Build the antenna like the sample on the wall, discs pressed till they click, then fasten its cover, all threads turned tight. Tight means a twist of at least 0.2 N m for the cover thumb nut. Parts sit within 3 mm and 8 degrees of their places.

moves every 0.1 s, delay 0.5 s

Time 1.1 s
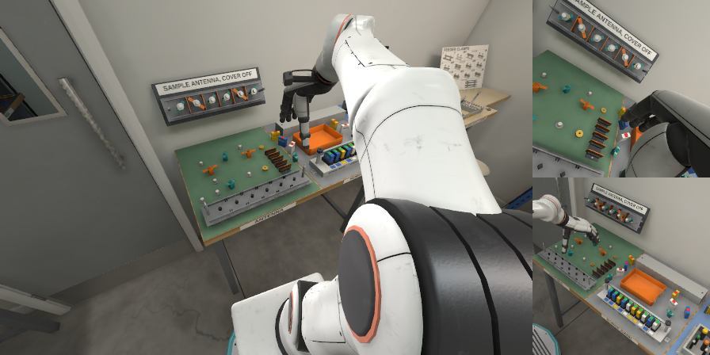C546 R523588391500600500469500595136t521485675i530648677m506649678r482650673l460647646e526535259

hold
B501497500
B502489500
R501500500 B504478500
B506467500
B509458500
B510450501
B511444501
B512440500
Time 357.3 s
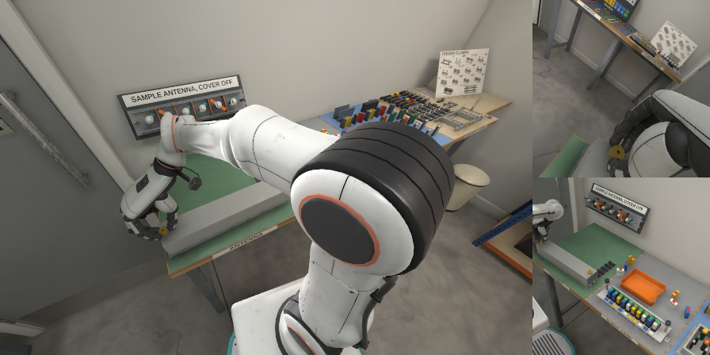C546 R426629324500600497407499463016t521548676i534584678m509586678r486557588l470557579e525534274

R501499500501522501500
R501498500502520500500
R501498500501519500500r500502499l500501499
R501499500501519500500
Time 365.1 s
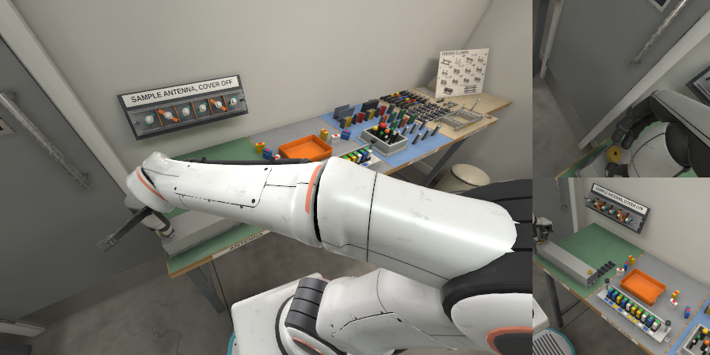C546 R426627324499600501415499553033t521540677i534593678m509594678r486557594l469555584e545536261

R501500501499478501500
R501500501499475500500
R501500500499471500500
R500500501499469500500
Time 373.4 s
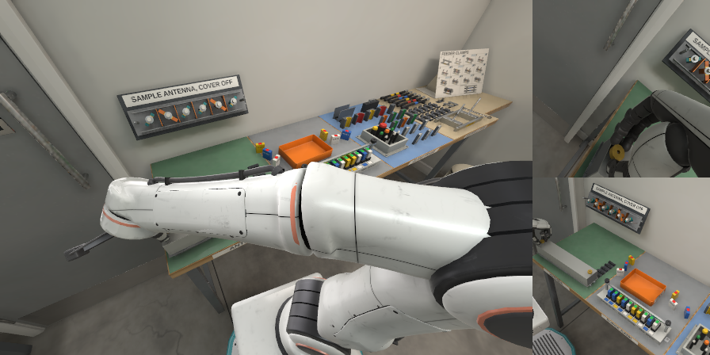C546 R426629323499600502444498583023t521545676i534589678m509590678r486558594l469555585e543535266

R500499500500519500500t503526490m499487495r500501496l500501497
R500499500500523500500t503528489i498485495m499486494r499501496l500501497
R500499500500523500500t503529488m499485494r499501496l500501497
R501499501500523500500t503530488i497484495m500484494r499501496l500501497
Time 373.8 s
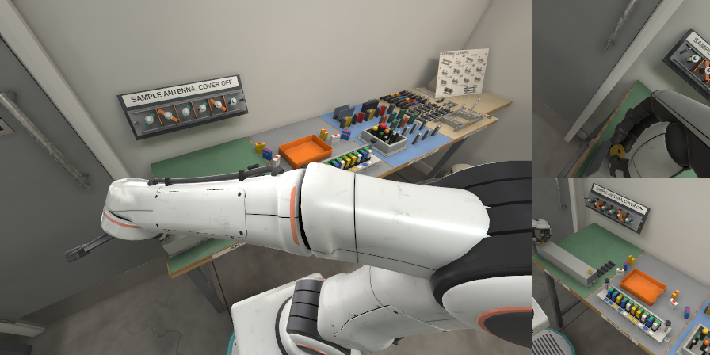C546 R426629323499600502444498583015t522551675i533587677m508587676r486557589l470556580e543535266

R501499501499523500500
R501499500499523499500r500502498l500501498
R501499500500523499500
R501499500500523499500
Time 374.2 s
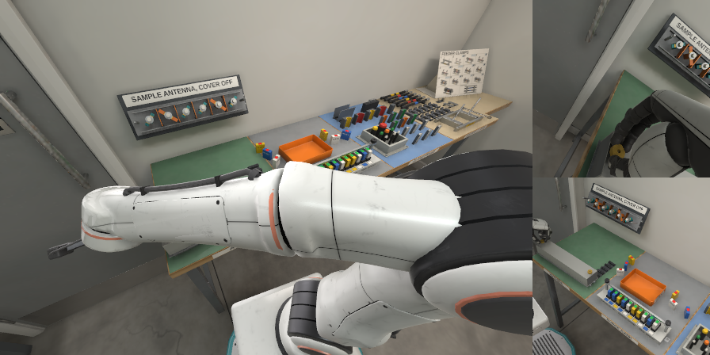C546 R426629323499600502469498595014t522551675i534586677m508587677r486558583l470558575e536534269

R501499500499524499500
R501499501499523500500
R501499501500523500500
R501499500500523499500
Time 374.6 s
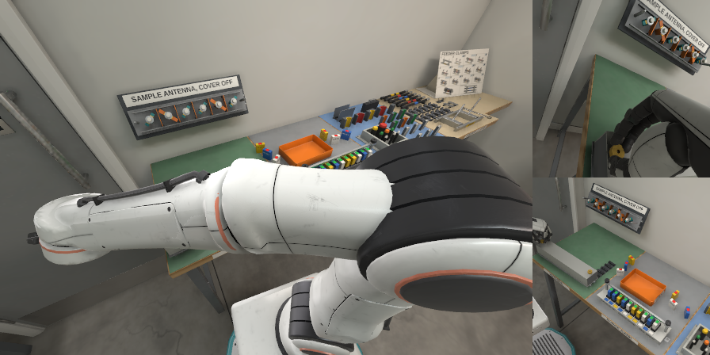C546 R426629323499600502504498600014t522551675i534586677m509587677r486560580l469560572e526534271

R502500500499522499500
R502500500499513500500
hold
hold
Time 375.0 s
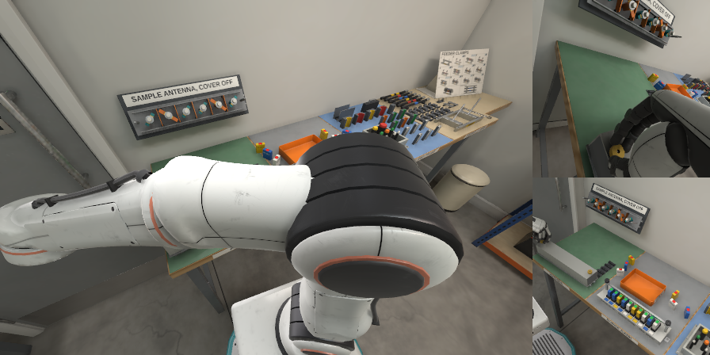C546 R425629323500600502535498593015t521550675i534586677m509587677r486560579l469560572e516534273

R502499500499509499500t506533486i497484494m499484492
R501499500499518500500t506534486m499483492
R501500501500521500500t507534486
R502499501500521500500m499481491
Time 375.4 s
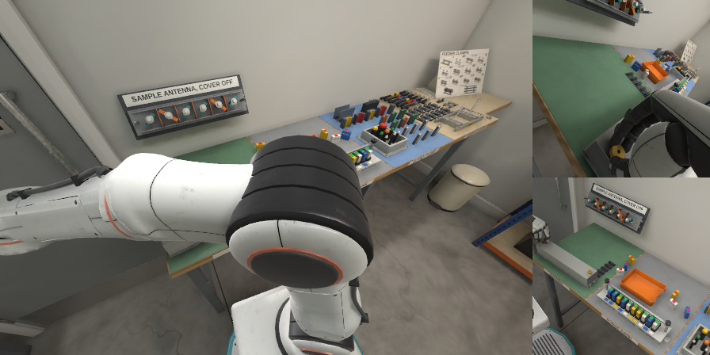C546 R425629323501600502561498579014t520550675i534585677m509587677r486560579l469560572e507536275

R501499501499522500500t510534485
R501499500499521500500
R501499500500513500500
Rt512534486
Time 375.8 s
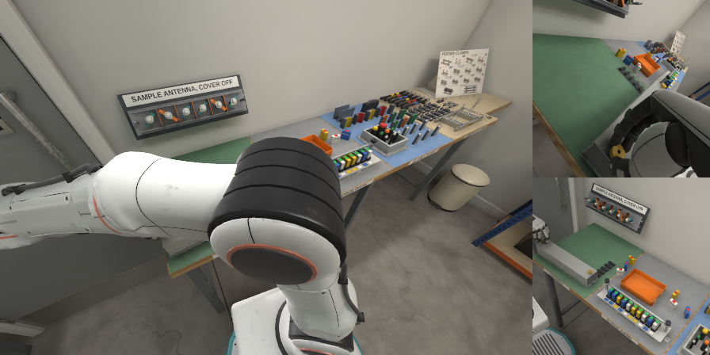C546 R425629323501600502574498568014t518551675i534584677m509588677r486560579l469560572e500538276

hold
Rt514534486
R502499500500502500500t515535485i496485494m498479490
R502499500500507500500
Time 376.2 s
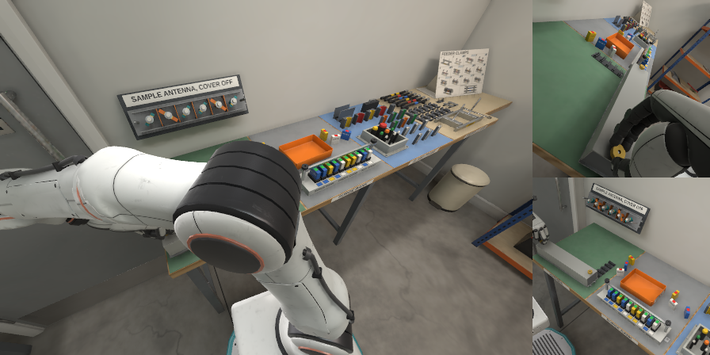C546 R425629324502600501589498545014t516551675i534584677m509588677r486560579l469560572e494541279

R501499500500513500500t515537484i496484494
R501499500499517500500
R501499500499516501500
R501499500500510501500
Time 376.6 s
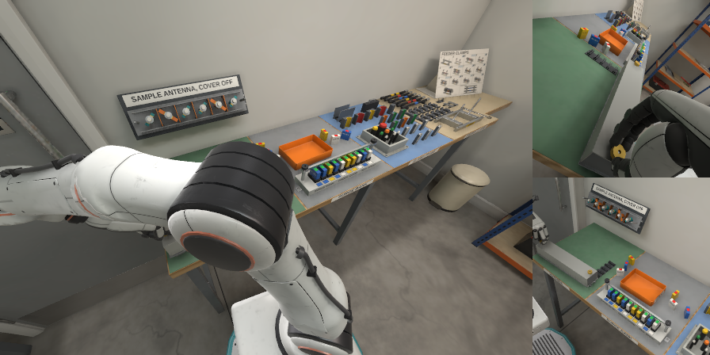C546 R425629324502600501591498541014t516551675i534584677m509588677r486560579l469560572e493541279

Rt517536484i496483493
R502499499500502500500
hold
R501499499500503500500
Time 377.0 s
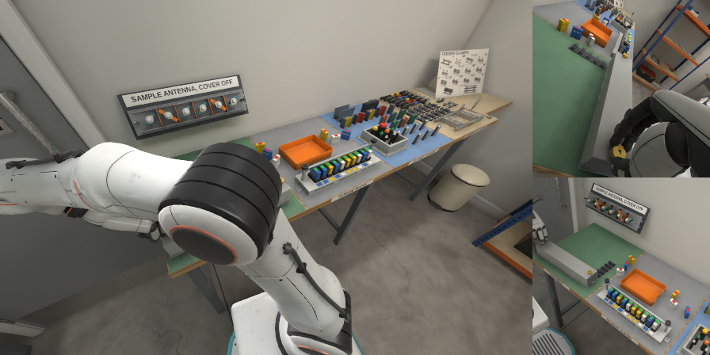C546 R425629324502600500597498524014t516551675i534584677m508588677r486560579l469560572e490543281

R501499500500511500500t518537483
R502499500500518500500
R502499500499514500500
Rt520537483m499479490
R501499499
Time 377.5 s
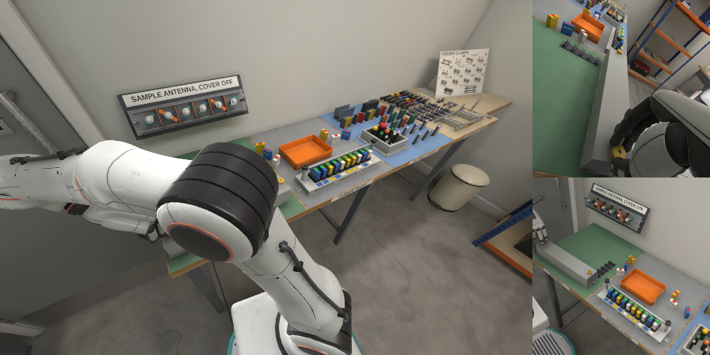C546 R425629324502600501598498519014t516551675i534584677m508588677r486560579l469560572e489543282

hold
Rt516529489i497487495m500483493
Rt505510498i499496499m500494498
Rt500499500i500501500m500501500
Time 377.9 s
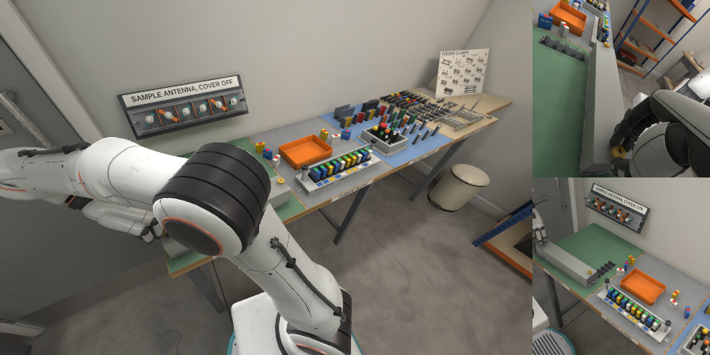C546 R425629324502600500600498502014t516551675i534583677m508588677r486560579l469560572e487545285

Rt500499500m500501500
Rt501499500i500502500m500501500
Rt501498500i499502500m500502500
Rt502493500i499506500m500505500r500499502l500499502
Rt504484501i500514501m501512500r500496504
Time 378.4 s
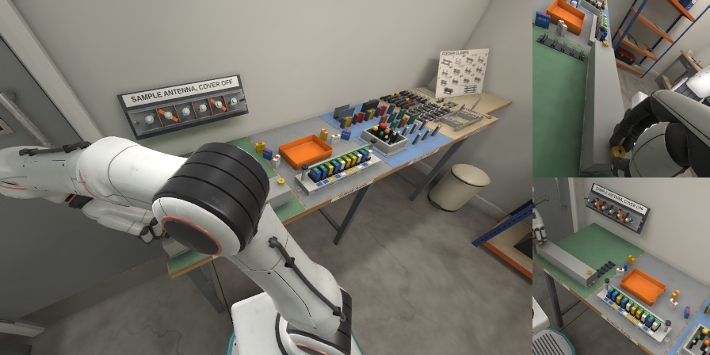C546 R425629324502600500600498502015t516550675i535584677m508589678r486560579l469560572e486545285

Rt504482501i499522501m501515500r500498508l501497507
Rt503485501i500515501m501512500r500499506l502496506
Rm500505500r500500504l501498507
Rt501497500r500500503l501499505
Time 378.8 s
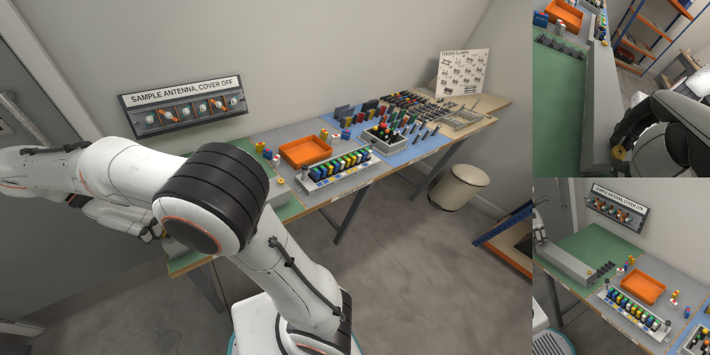C546 R425629324502600500600498501020t515548675i535587677m508591678r486560579l469560572e486545285

Rt501499500i500499500m500499500r500500503l500501504
Rr500500503l500500503
Rr500500503
Rr500500503
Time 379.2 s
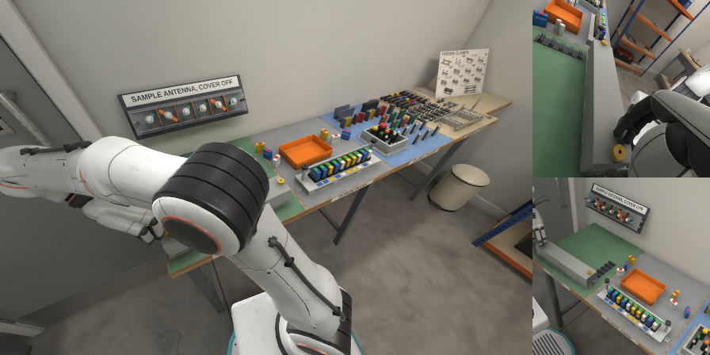C546 R425629324502600500600498501059t520528676i534608678m509608678r486558587l470556579e486545285

R501498500l501500500
R501496500501496500500
R502494500501490500500
R502493499500480500500
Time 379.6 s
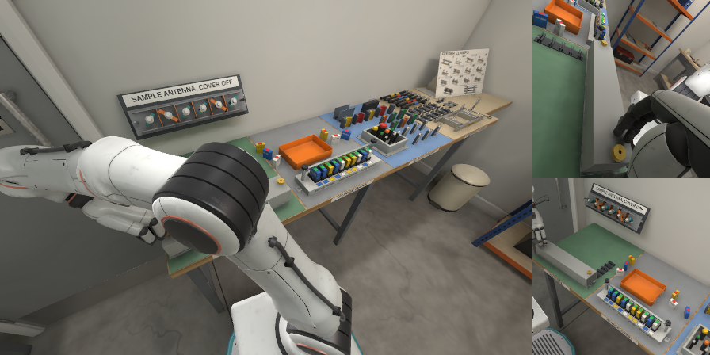C546 R425629324502600500600498501060t521526676i534607678m509607678r486557592l469555585e486545285

R501493499500471500500
R501492499500471500500
R501491499500477500500
R501487500500486500500
R501481499
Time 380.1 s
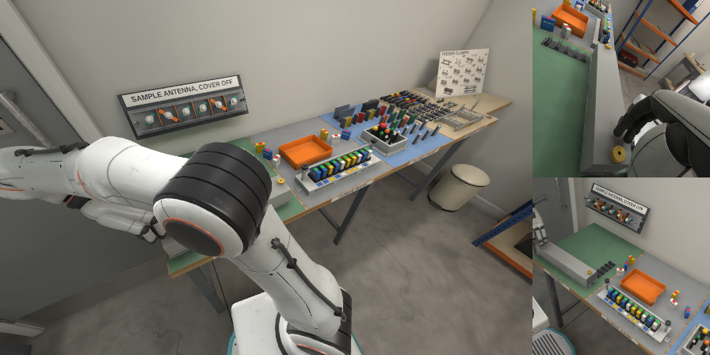C546 R425627324502600500599498512060t521526676i534607678m509607678r486557594l470555585e489543282

R501470500
R501460500
R501455500
R501456500
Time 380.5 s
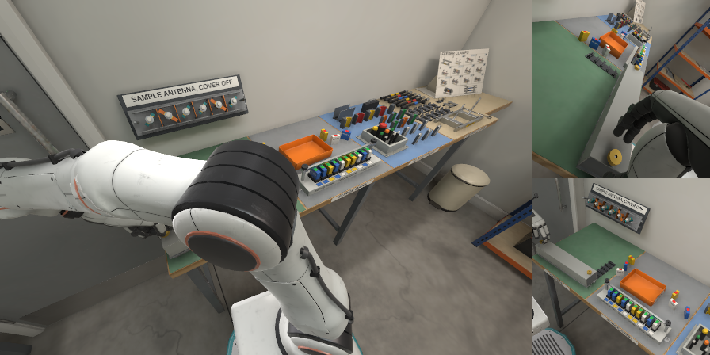C546 R425624324502600500587498549060t521526676i534607678m509607678r486557594l470555585e496540278

R501467500
R501479500500500500500
R501490500
R501497500
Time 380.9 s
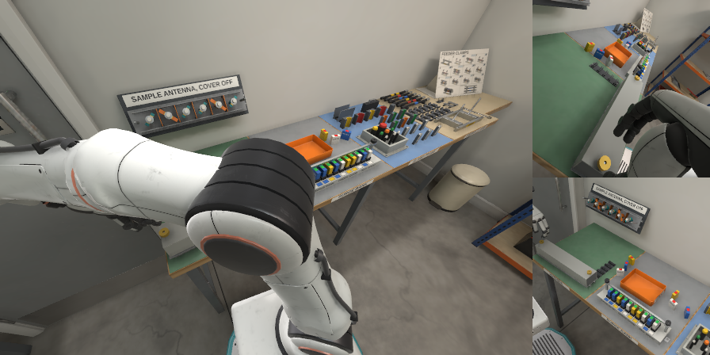C546 R425612324502600501586498551060t521526676i534607678m509607678r486557594l470555585e498539278

hold
hold
hold
hold
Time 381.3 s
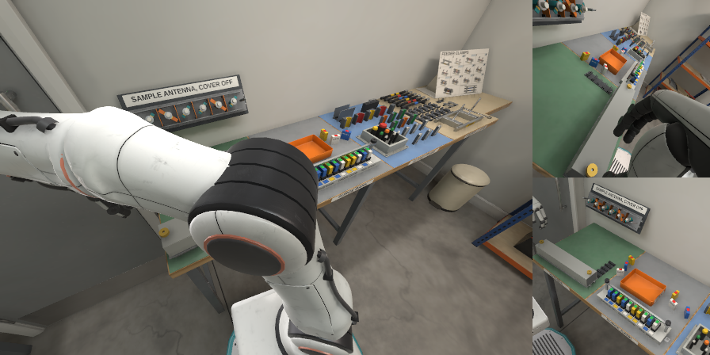C546 R425597324501600501586498551060t521526676i534607678m509607678r486557594l470555585e499539278

hold
hold
hold
hold
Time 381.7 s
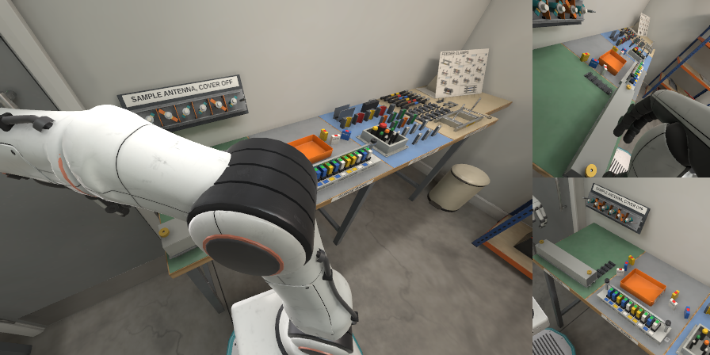C546 R425597324502600501586498551060t521526676i534607678m509607678r486557594l470555585e498539278

hold
hold
hold
hold
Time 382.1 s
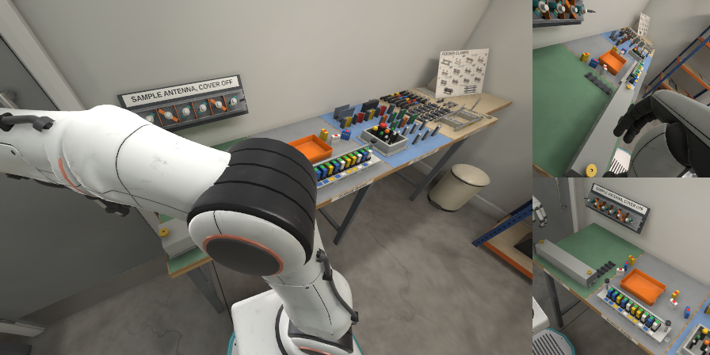C546 R425597324502600501586498551060t521526676i534607678m509607678r486557594l470555585e498539278

hold
hold
hold
hold
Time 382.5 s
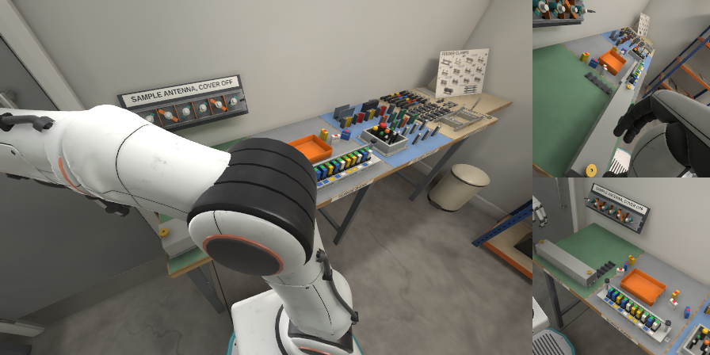C546 R425597324502600501586498551060t521526676i534607678m509607678r486557594l470555585e498539278

done
